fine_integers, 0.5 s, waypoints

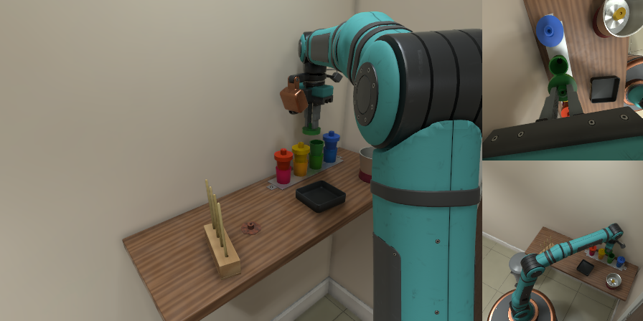R 604 -507 169, 0 0 -100, -100 9 0, 17. Base. Camera 93 217 458, 69 -58 -42, -66 -75 -6
60359,-50723,16854,-21207,23130,53,1717,0,0,0

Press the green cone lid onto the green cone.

60303,-53987,13025,-21225,23162,-14,1186,17,-9,0
